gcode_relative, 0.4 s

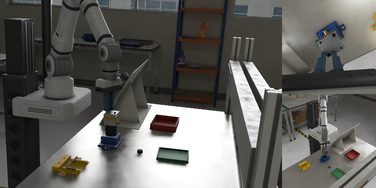R 403 -284 946, 0 -1 -100, -46 -89 0, 16. Base. Camera 761 -1538 1349, -17 95 -25, 98 19 5

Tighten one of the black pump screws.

G91 G1 X0.2 Y0.1 Z1.7 A0.0 B0.0 C29.3 S15.9
